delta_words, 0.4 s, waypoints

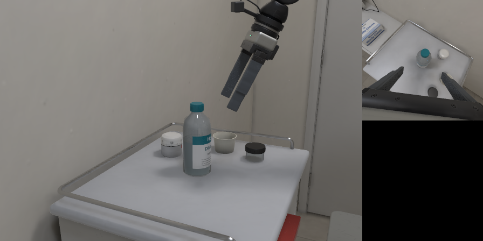R 116 196 828, -43 90 0, 1 0 100, 128. Camera 1307, 0 29 96, 100 1 0

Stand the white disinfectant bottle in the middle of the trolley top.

R right 18 up 22 tipaway 0
